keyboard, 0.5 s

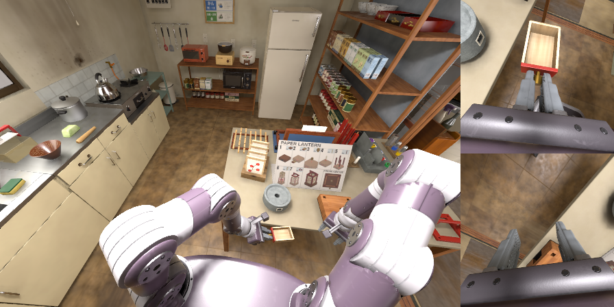R 419 747 255, 1 100 1, -62 -1 79, 59. L 164 772 263, 70 71 6, 8 0 -100, 14. Base. Camera 1672, 0 71 70, 100 0 0

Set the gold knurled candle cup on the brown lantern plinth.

L> x14 B 10 -158 9.0
